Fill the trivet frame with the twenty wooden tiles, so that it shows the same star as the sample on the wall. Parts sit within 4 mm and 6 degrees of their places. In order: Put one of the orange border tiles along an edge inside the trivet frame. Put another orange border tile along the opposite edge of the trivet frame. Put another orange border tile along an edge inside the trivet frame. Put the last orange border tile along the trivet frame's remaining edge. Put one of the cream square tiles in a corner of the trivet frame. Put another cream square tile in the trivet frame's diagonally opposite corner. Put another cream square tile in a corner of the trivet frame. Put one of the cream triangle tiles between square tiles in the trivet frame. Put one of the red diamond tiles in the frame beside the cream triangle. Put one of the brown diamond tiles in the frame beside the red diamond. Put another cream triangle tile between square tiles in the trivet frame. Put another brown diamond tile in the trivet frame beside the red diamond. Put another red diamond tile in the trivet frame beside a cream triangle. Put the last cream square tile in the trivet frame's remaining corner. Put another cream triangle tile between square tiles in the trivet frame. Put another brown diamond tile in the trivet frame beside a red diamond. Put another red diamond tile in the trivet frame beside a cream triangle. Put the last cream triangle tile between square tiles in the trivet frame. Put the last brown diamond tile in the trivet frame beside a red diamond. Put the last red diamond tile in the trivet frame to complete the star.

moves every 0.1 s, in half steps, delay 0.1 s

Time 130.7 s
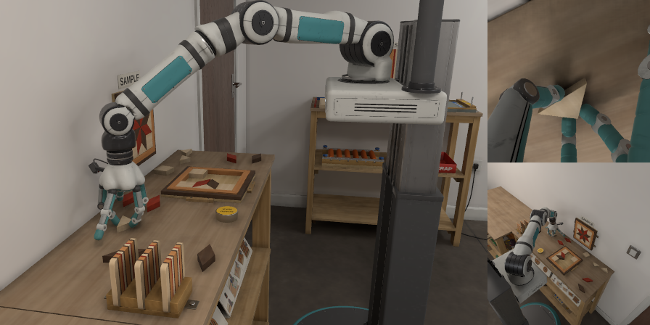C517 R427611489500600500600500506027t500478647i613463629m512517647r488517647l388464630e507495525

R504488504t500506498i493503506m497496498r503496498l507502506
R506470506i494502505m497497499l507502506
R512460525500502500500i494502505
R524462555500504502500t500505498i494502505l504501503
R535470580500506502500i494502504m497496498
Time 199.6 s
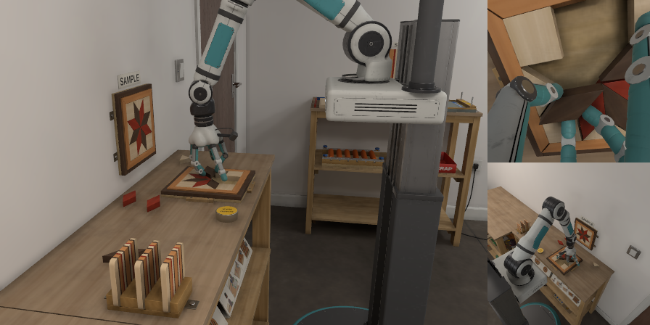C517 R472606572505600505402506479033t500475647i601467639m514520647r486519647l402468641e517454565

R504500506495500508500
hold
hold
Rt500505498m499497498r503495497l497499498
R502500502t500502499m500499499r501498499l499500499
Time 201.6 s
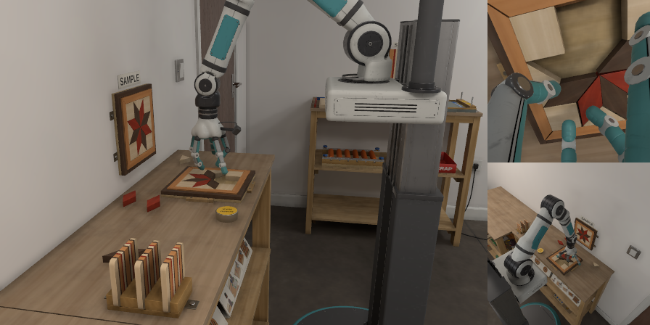C517 R472600572499600501402499479042t500471647i605466636m517524647r483524647l393465635e522448567

R502498500l496499496
Ri504498497l496499496
R500498500500498500500t500498500m501502500r499501500
R491496487500484500500l498499498
R482494471500466500500i505499495
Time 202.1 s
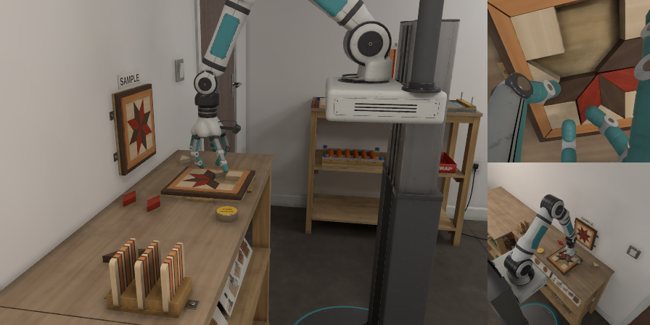C517 R472600572499600501403500477043t500471647i608465633m517523646r483524647l392465633e522448567

R471494456500446500500
R464494446500428500500i503499497
R462494442500414500500l496499496
R462496442498404500500
R462498442498400500500l497499498
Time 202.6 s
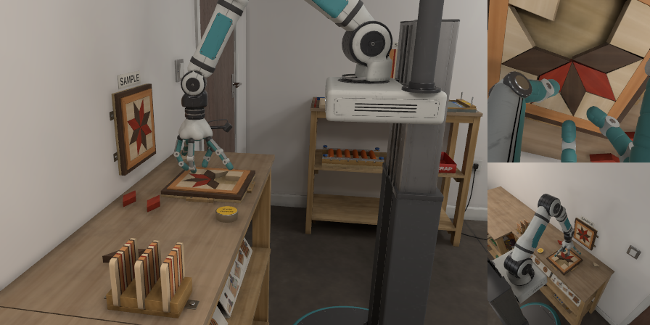C517 R461599557499600500443500418045t500470647i613463629m518525646r482524647l392465634e519451558

R464500444500398500500
R466502446500398500500l496499496
R464502446500400500500
R464504446500400500500l497499497
R464506446498398500500
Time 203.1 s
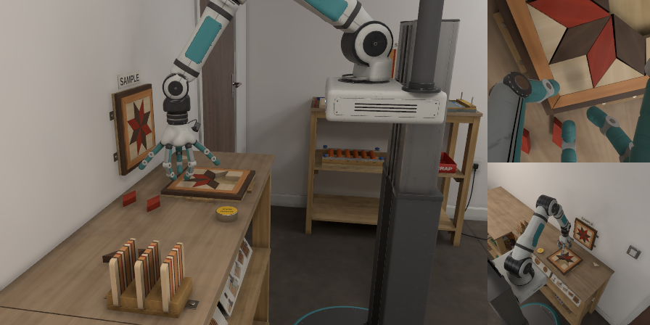C517 R452600543500600500525500403045t500470647i613463629m518525646r482524647l389464630e516456552

R462508442498398500500
R462508440500402502500
R464510442500412502500
R467510450500426500500
R471510460500444500500
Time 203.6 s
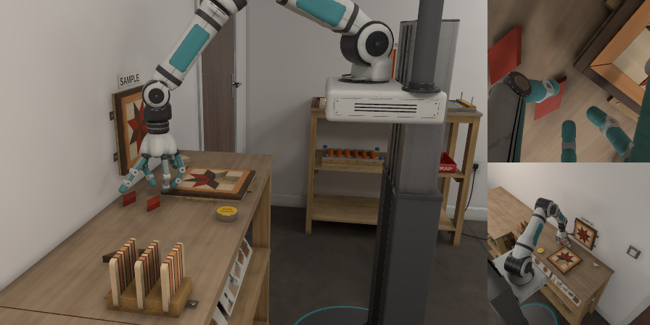C517 R441603527500600500591500458045t500470647i613463629m518525646r482524647l387463629e511465544

R478508467498462502500
R489502483498480502500
R500498496
hold
hold
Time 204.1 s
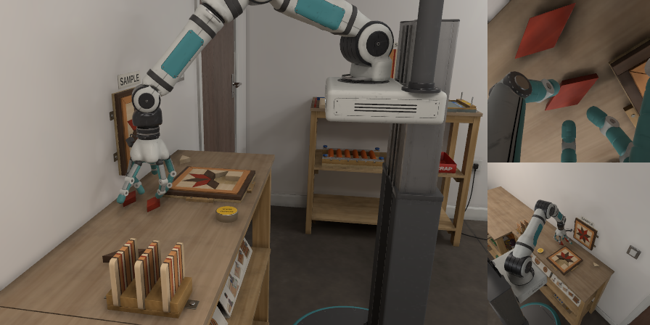C517 R437604521500600500598500482045t500470647i613463629m518525646r482524647l387463629e509471540

R502512502
R502526502
R502530502
R502522502
R504514502
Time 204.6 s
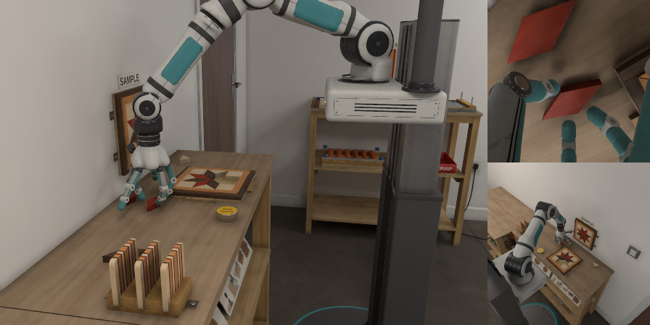C517 R437610521500600500598500481045t500470647i613463629m518525646r482524647l387463629e508474540

R504506502
hold
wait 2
Rt500504500m498497500r502497500
Rt500505500m497496500r503496500
Rt500505500r503496500
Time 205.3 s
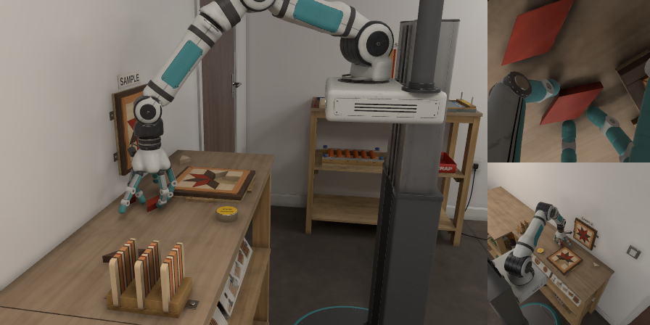C517 R437611521500600500598500481044t500470647i613463629m518524646r483524647l387463629e507476540

Rt500505500m497496500r503495500
Rt500501499m499499499r501498499
Rt500504498i497501503m498497498r502497498l503501503
Rt500505497i495502505m497496498r503496497l506502505
Rt500506498i494502505
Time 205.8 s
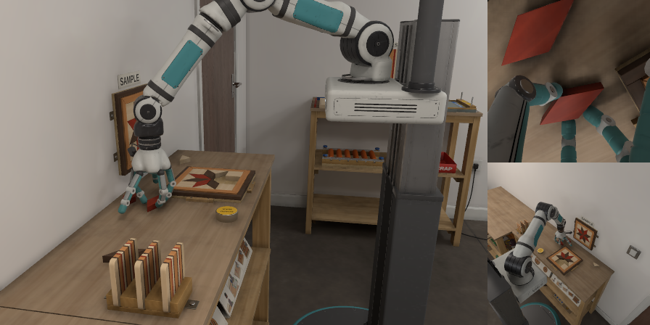C517 R437611521500600500598500481035t500475646i612463629m515521646r485520647l388464629e507476540

R502488502i494502505m498497499l506502505
R504470504i494502505r502497499l506502505
R515454517500502500500i494502505l506502505
R532446536500506498500i494502504l506502504
R550452555500512498500i494502504l506502504
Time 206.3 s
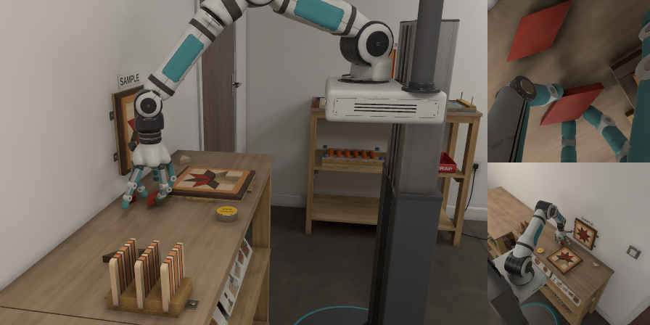C517 R439605523500600500598500480034t500476646i603466638m515521646r485520646l397467638e510467542

R563466570500516498500l506502504
R569482576500518496500i495502503l506502504
R569490580502518496500
R569496580502520496500
R571498577500522496500i497501501m498496498l501500500
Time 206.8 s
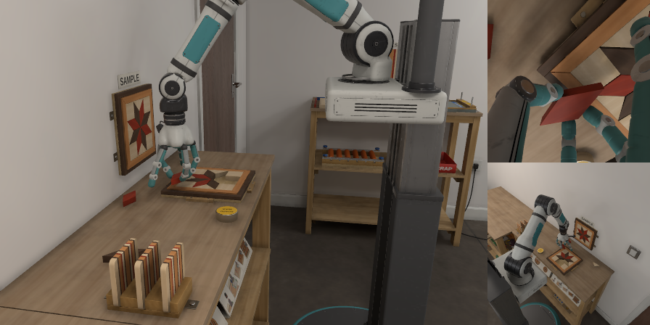C517 R456598542502600500594498465034t500476646i596469642m515521646r485520646l405469643e517454552

R571502577500522496500
R569508580500520496500
R567512574500516496500
R559512566502514498500
R548510553502510498500
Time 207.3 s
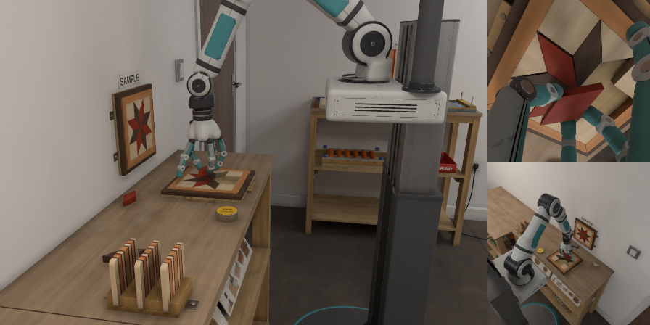C517 R473600561505600498586495450034t500476646i593470643m515520646r486520646l406469643e521449561

R537508540500508498500
R526504526
hold
hold
hold
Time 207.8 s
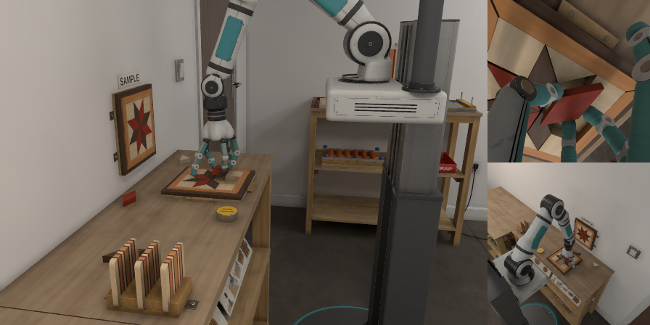C517 R481602570506600498583494445034t500476646i593470643m515520646r486520646l406469643e522448567

R498506504497500492500
R496514506497500486500
R498514506497500490500
R500510502
R500504500
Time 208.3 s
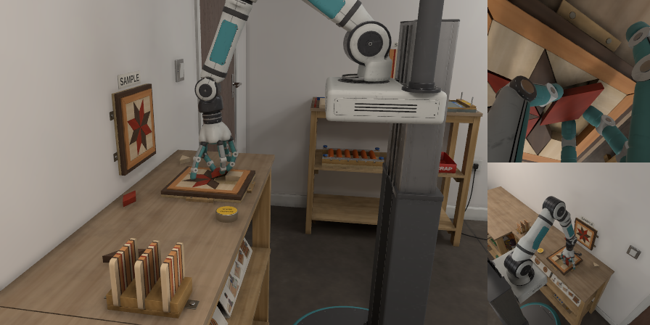C517 R480605571513599497582488445034t500476646i593470643m515520646r486520646l406469643e519452568

R498502498
R500500500500500506500
R504500502503500512500
R508502503503500516500
R508502503503500516500
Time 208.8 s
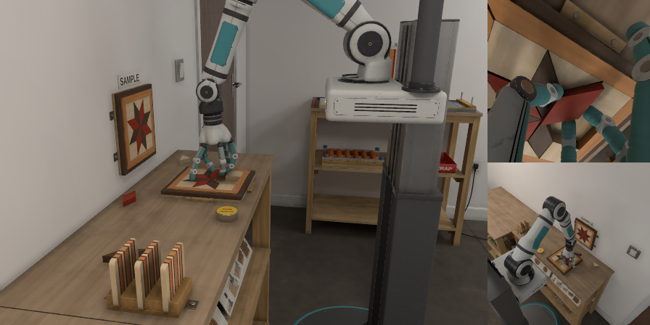C517 R480606571507600498583493445034t500476646i593470643m515521646r485520646l406469643e520451567

R506500504501500510500
R504498502500500504500
R502498502
hold
Rt500503498m499497499r502497499l501500500
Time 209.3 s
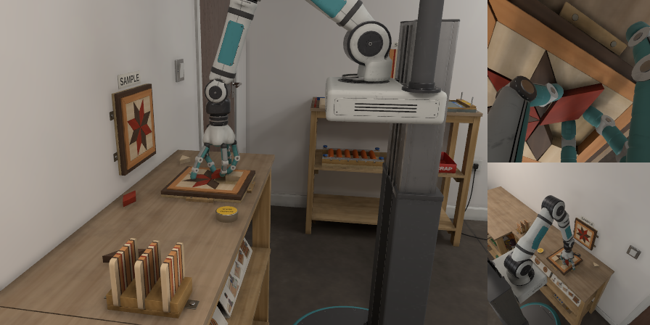C517 R481606571501600499583499445034t500476646i593470643m515521646r485520646l406469643e521450567

Rt500501500m500499500r501499500l501500500
Rt500499500m500501500r500501500l499500500
Rl499500500
Rt500499500m501501500r499501500
Rm501501500r499501500
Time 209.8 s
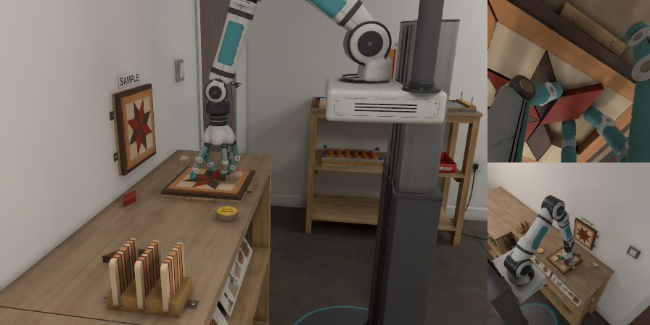C517 R481606571501600499583499445036t500474647i593470643m515522646r485521647l406469643e521450567

Rt500497500m502502500r498503500
Ri504499498l497499498
Rt500497500i510497494l490497493
Ri512496493l487496491
Ri511496492l488496492
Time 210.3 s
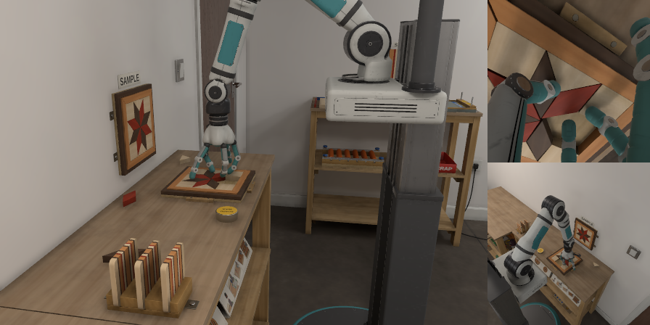C517 R481606571501600499583499445042t500471647i599468640m517524646r483524647l401468639e521450567

R502490502i510497493l492497494
R502480502i508497493m501500500l494498495
R502470502
R502466502i502499498l496499496
R504476500i504499496
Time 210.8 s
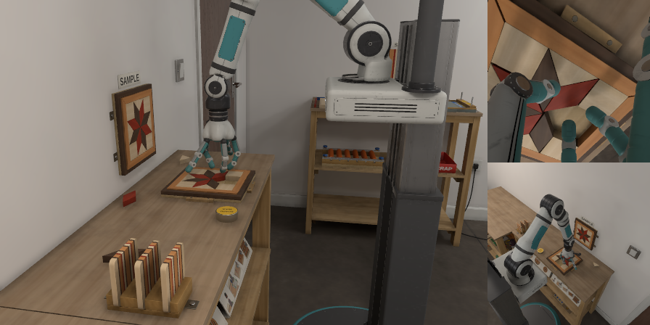C517 R480602571501600499583499445043t500470647i610464632m517524646r483524647l390464632e523447567

Ri504499496
R502498502l497499498
Ri503499497
R502498506i502499498l497499497
R499496520500502500500
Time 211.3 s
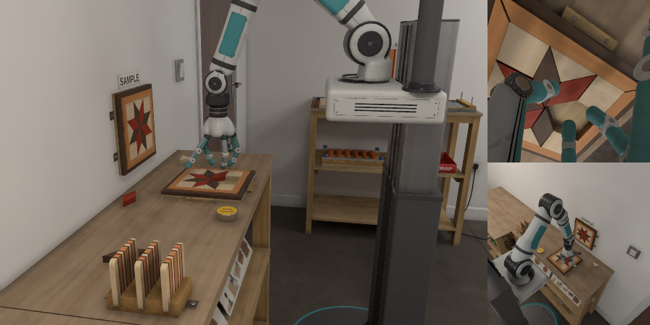C517 R481600571501600499583499445043t500470647i611464631m518524646r483524647l389464630e525445567

R493492539502504498500i503499497
R486490559504504494500
R483488575505506492500
R480488588507508491500
R478490594509508489500
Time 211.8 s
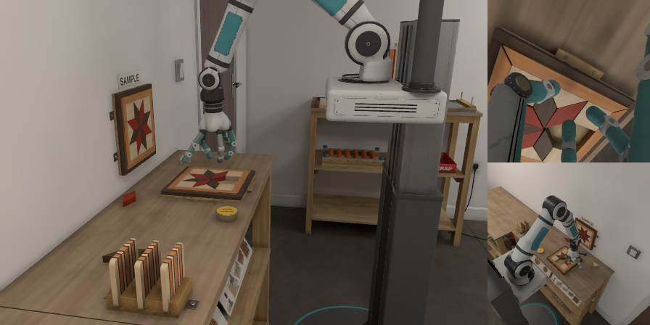C517 R477598585506600502581496441043t500470647i612464630m518524646r483524647l387463629e524447573

R478494596511510487500
R476496598511510487500
R476498598511510487500
R478500596509510487500
R478504596509510487500
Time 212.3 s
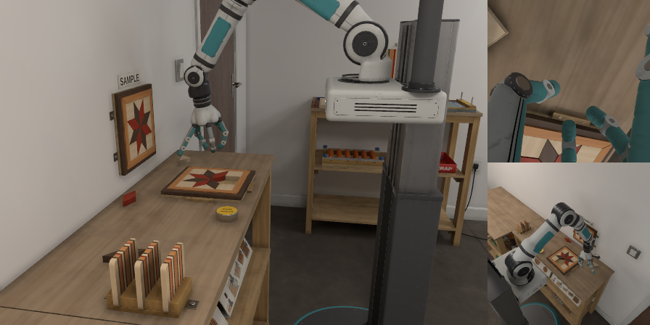C517 R471597612518598510574493433043t500470647i612464630m518524646r483524647l387463629e520454583

R478508594509510487500
R480510584507508489500
R485510573506506494500
R488508557504504496500
R491504541504502498500
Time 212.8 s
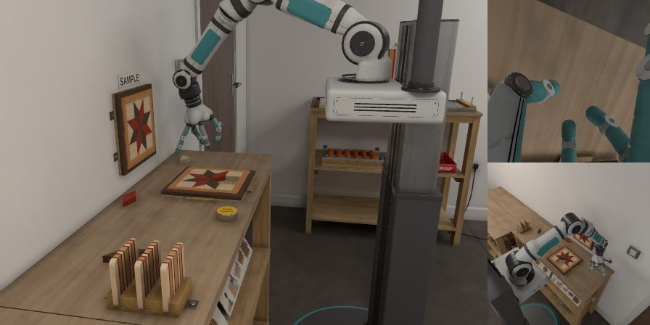C517 R465600635529595513567490427043t500470647i612464630m518524646r483524647l387463629e515470595

R495502522
hold
hold
hold
hold
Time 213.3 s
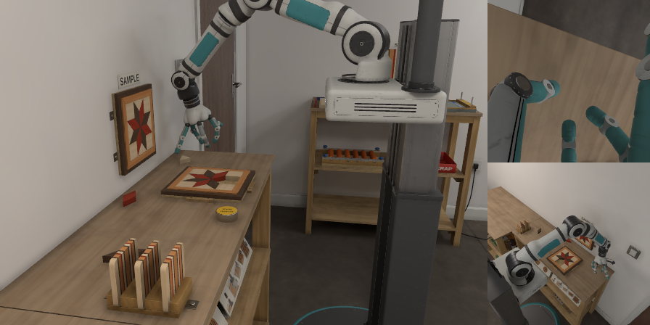C517 R464600638529595514567490427043t500470647i612464630m518524646r483524647l387463629e514472596

hold
R502498498
hold
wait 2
R504510500
R506522500
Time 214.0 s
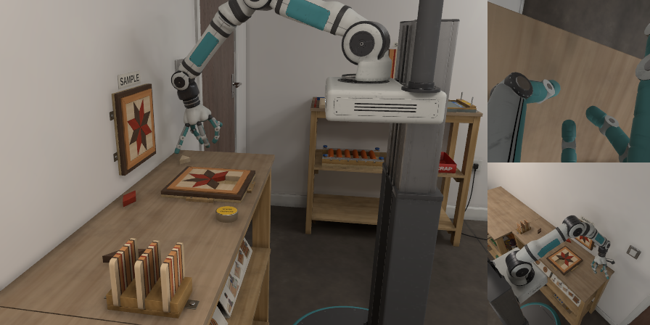C517 R464600638529595514567490427043t500470647i612464630m518524646r483524647l387463629e514472596

R506524500
R504516500
R510506497
R516500497
R524498496
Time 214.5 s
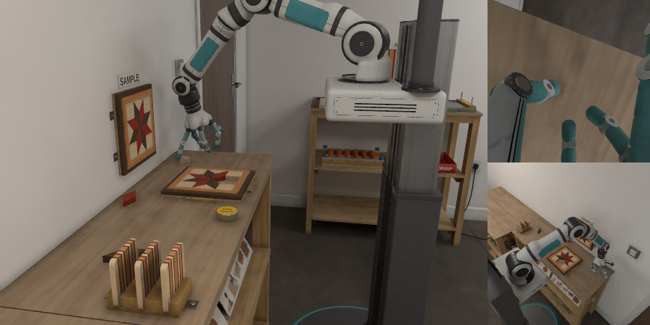C517 R466605638529595514567490427043t500470647i612464630m518524646r483524647l387463629e513474597

R528498496
R528498494
R524498494
R514496497
R504494500500500498500
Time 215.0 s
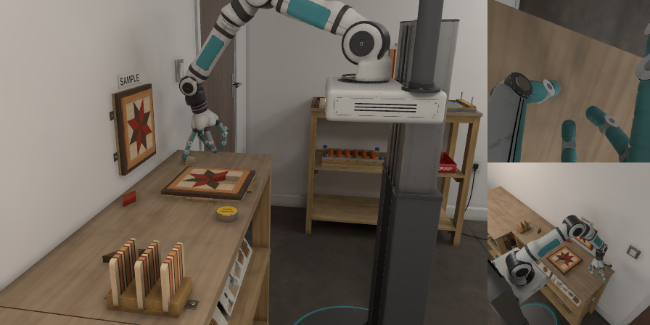C517 R472605637529595514567491427043t500470647i612464630m518524646r483524647l387463629e516470597

R500484502
R498476500
R500470500
R502472500
R502482500
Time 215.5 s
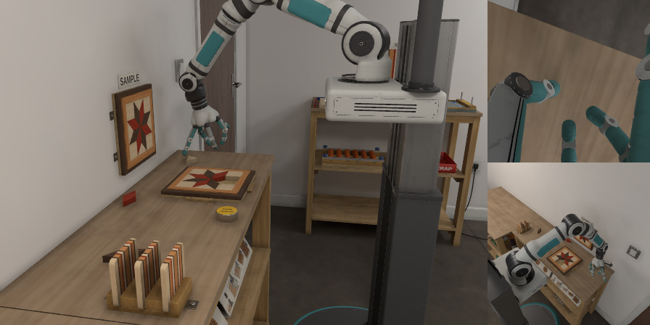C517 R472600637530594514567490427043t500470647i612464630m518524646r483524647l387463629e517467596

hold
hold
hold
R500498498500514502500t500502500i501500499m499499500r501498500
R498498496498532502500m499500500
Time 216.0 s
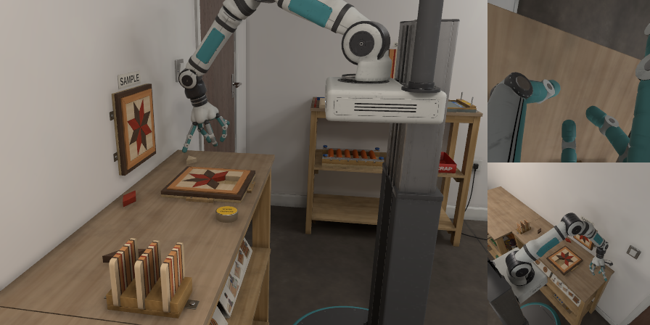C517 R472599637530594514566490426043t500470647i612464630m518524646r483524647l387463629e517467596

R496500494498552504500t500505498i499500501m497497499r503496498l503501503
R494500494500568504500t500502500i502499498m499498500r501499500l501500500
R493500492500582504500t500502499i502499498r501498499l501500501
R493500492500592506500t500504499i499500501m498497499r502497499l503501503
R496500494501594508500t500499500i501500499m500501500r500499500l499500499
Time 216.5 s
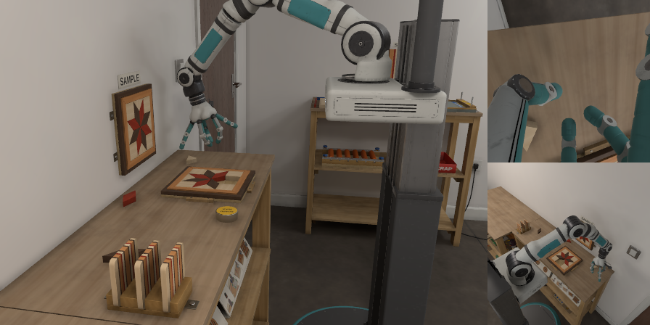C517 R470599635530595498521491403037t500474646i612463630m516522646r485521646l389464630e517470599

R495500492502594506500m500500501r499501501l499500499
R495500492502596504500t500497501r499502501
R495500492504596504500t500499501l496499496
R495500492506594504500i502499498
R497500490506594504500
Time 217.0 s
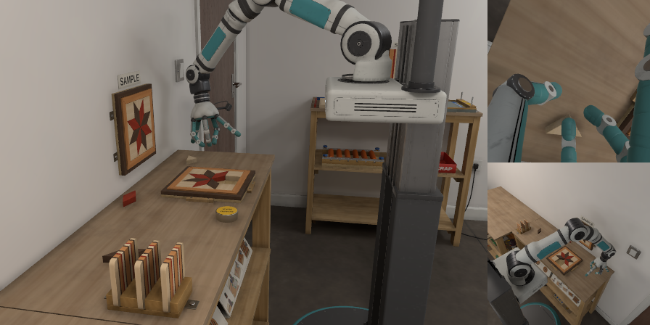C517 R467599632514597480437493422037t500473646i611464631m516522647r485521646l390464632e521468604

R497500490504594502500
R497498492504596502500i501500499l498499497
R497500492506596500500
R495500490506594498500
R495502490506592498500l498499498
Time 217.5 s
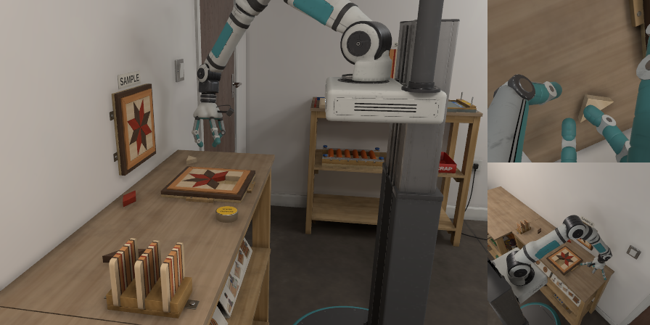C517 R466600630494598482400494500037t500473647i612464630m516521647r485521647l391465632e525462603

R495502490504590498500i502499498l498499498
R495500490504586496500
R495500492504582496500l496499496
R497502492502580496500i501500499
R495502492502578496500
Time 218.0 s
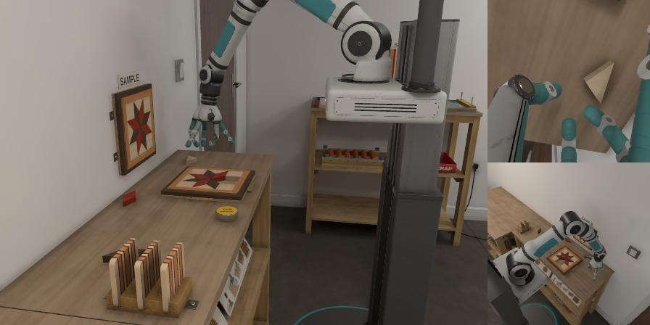C517 R463601628488599495438496578037t500473647i613463629m516521647r485521647l391465633e525458598

R495500492502578496500
R495500492500578496500
R495500492498578496500
R496502494498582496500i502499498
R493502492498586496500
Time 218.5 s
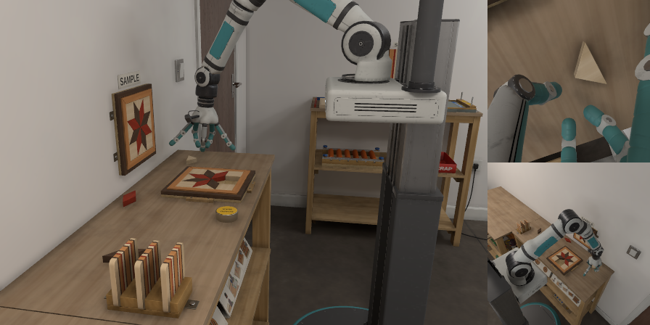C517 R462601627491600503499497600037t500473647i611464631m516521647r485521647l391465633e523458595

R489502493498588496500
R487504493496592496500i501500499
R484504493496594496500
R481504491494596498500
R478504493494590498500
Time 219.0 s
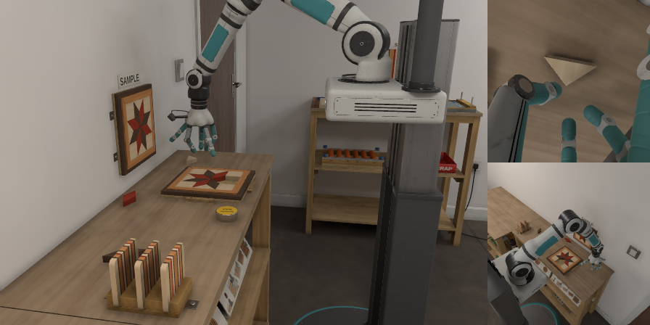C517 R459603625498600504573499568037t500473647i612464630m516521647r485521647l391465633e519462593

R478504495496578500500
R480504495498564500500i502499498
R484502495498548500500
R490500497498530502500
R496498498i500500499
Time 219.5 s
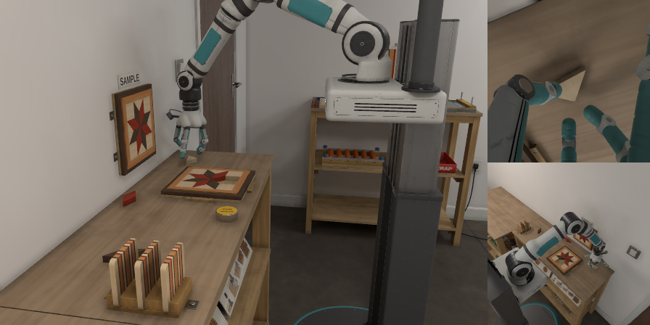C517 R452604623501600500600499505037t500473647i613463629m516521647r485521647l391465633e516467593

hold
R502498500500500500500
hold
Ri500500501
R500502502
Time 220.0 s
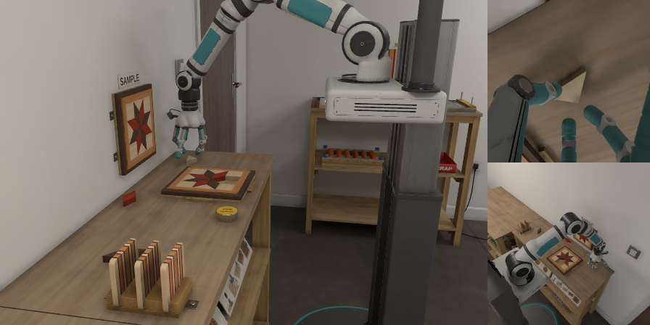C517 R452604623500600500600500502037t500473647i613463629m516521647r485521647l391465633e516467593

R500506504500502500500i500500501
R500512506
R502520504
R502522502i501500499
R502520500
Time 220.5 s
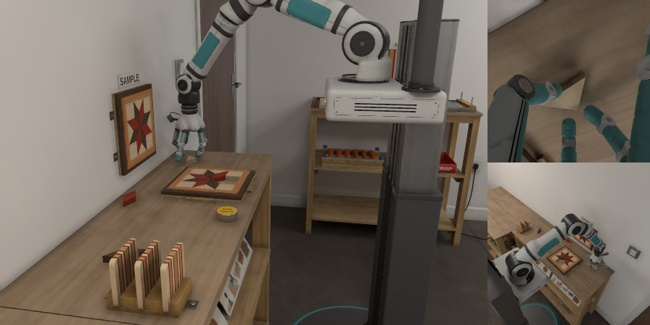C517 R452609624500600500600500501037t500473647i612464630m516521647r485521647l391465633e514471594

R502516500
R502510500
Ri502499498
R502500500
hold
Ri500500499
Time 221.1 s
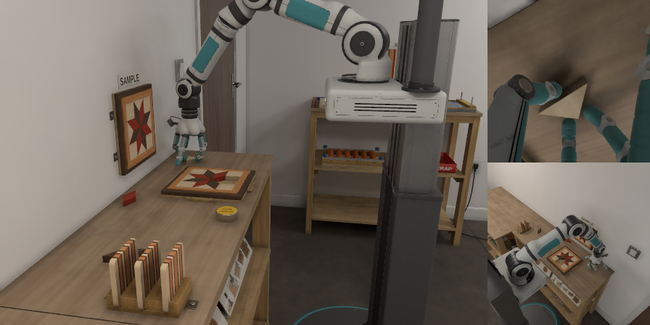C517 R452611624500600500600500501037t500473647i613463629m516521647r485521647l391465633e513473595

hold
Rt500503500m497497500r502497500
Rt500505500m496495500r503496500
Rt500505500
Rt500505500m497496499r503496500
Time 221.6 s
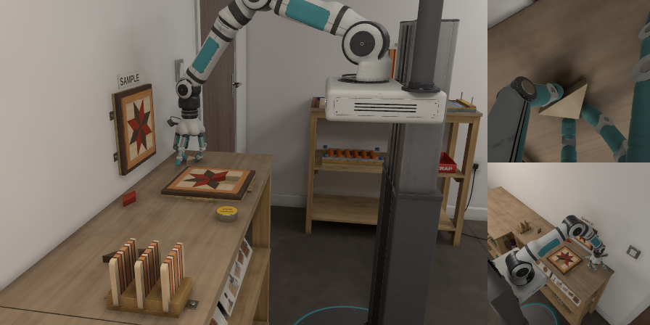C517 R452611624500600500600500501030t500477647i609465633m513519647r486519647l391465633e513473595

Rt500503499m498497498r501498499
Rt500504498i502499498m497496498r502497499l499499499
R502490498i499500500r502498498l501500500
R504472496500496500500t500505498i499500501m497496498r502497498l502500501
R515458481500482500500i499501501l502501501
